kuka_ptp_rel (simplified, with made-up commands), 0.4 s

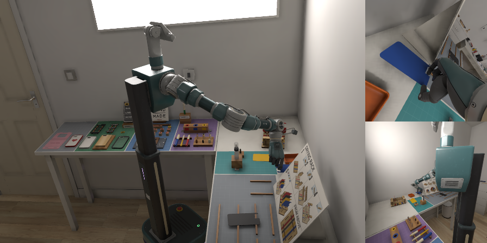R joints 35 67 -59 71 55 -93 133, 369 -568 47, -8 8 -99, -64 -77 -1, 20, tips 18 22 108, 17 69 108, 6 45 63, -10 42 56, -22 42 51. Torso joints 805. Base. Camera -796 -1478 1115, 49 74 -46, 80 -59 -11

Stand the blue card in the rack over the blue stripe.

PTP_REL {A1 3.27, A2 5.19, A3 -0.13, A4 13.89, A5 -5.80, A6 2.28, A7 -17.33}
GRIP(5.2)
